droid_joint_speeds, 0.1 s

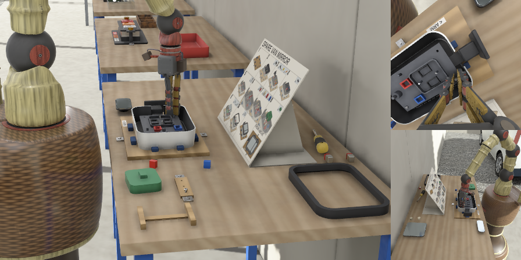R joints -3 2 38 108 -1 32 56, 471 25 59, 0 -1 -100, 79 61 -1, 8. Torso joints 229. Base. Camera -467 -1617 658, 50 80 -33, 85 -53 1

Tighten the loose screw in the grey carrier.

[-0.02, 0.01, 0.00, -0.01, -0.06, -0.02, 2.25, 0.96, 0.000, 0.000, 0.000, 0.00]
